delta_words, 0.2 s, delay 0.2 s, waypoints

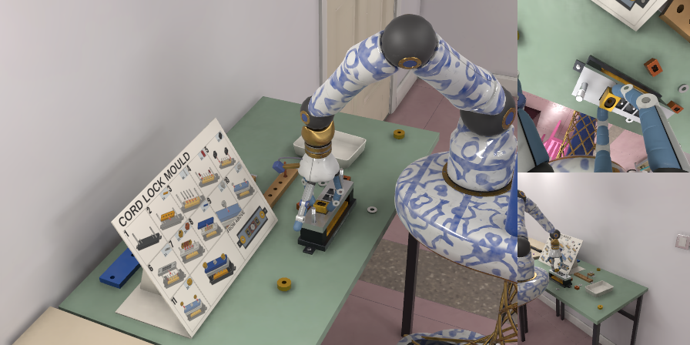R 83 1117 1452, 1 100 1, 47 -1 88, 94, tips 0 -117 123, 22 10 150, -22 10 150. Base. Camera 1209, -3 57 82, 100 5 0

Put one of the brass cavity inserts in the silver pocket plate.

R right 1 down 6 tipleft 1 close 16t500500500i491498498m509499498 B499500500
